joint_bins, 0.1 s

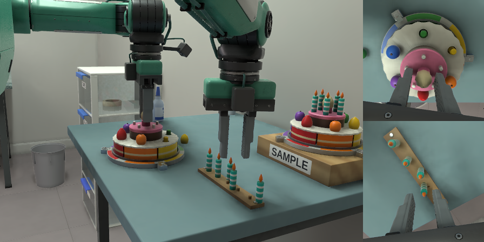R joints 111 63 -121 112 -86 75 -27, 527 -358 77, 0 0 -100, 96 -29 0, 27. L joints 89 2 -92 102 89 -88 -84, 429 -127 95, 0 0 -100, -7 -100 0, 32. Torso joints 558. Camera 248 -854 260, 33 91 -23, 94 -34 3

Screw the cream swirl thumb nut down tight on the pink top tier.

127 128 128 128 128 127 128 62 127 128 128 128 128 128 170 74 129
